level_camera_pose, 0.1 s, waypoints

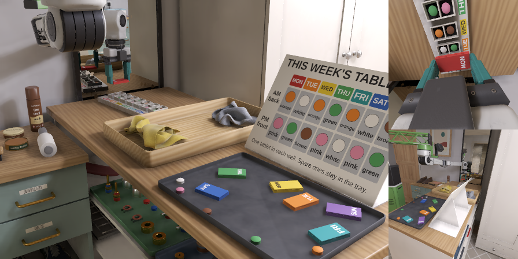R -299 359 1571, 0 100 -1, -74 -1 -67, 69. Base. Camera 464, 0 34 94, 100 0 0
R425590643500600499426499433069 B500500500

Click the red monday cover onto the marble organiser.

R420598651500600500425500434059 B500501500
